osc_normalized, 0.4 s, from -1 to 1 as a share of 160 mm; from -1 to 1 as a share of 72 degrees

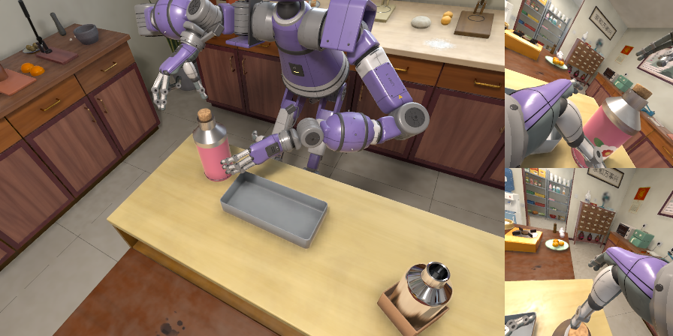R 537 -91 324, 30 20 -93, 87 -47 17, 96, tips 15 -12 123, 24 105 124, 6 106 125, -10 40 66. L 478 12 141, 1 -94 -35, -100 2 -8, 96, tips 15 36 106, 21 -130 107, 4 -130 108, -13 -131 105. Base. Camera 1003 462 786, -54 -41 -73, -52 85 -10

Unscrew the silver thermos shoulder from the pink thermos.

[-0.266, 0.050, -0.206, -0.105, 0.205, -0.167, -1.00, 0.000, 0.000, 0.000, 0.000, 0.000, 0.000, 0.000, 0.000, 0.000, 0.000, 0.000, 0.000, 0.000, 0.000, 0.000, 0.000, 0.000, 0.000, -1.00, 0.000, 0.000, 0.000, 0.000, 0.000, 0.000, 0.000, 0.000, 0.000, 0.000, 0.000, 0.000, 0.000, 0.000, 0.000]
